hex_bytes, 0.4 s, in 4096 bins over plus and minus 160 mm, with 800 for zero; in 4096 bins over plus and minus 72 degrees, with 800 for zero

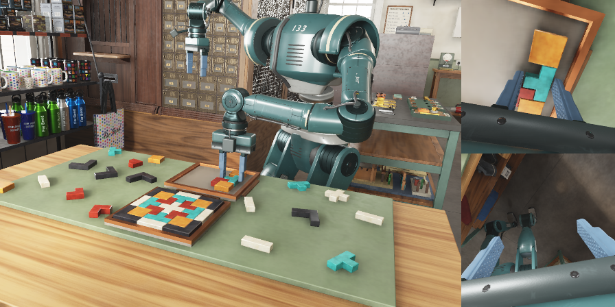R -121 127 1447, 0 100 0, -49 0 87, 110. L 23 363 997, 0 100 -1, 93 -1 -36, 44. Base. Camera 403, 2 29 96, 100 -5 0

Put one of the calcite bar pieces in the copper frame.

80080080080080080000063C9186CA8008008075DA800800800
